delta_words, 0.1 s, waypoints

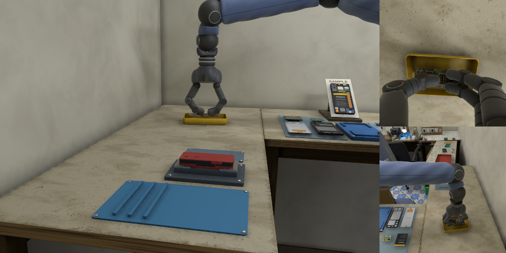R 62 219 1152, 0 100 -1, 100 0 -6, 10, tips 0 -18 159, 15 16 160, -15 15 160. Camera 251, 0 23 97, 100 -1 0

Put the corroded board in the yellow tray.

R left 4 down 20 away 2 cw 1 close 10t500508496i500494497m500494497
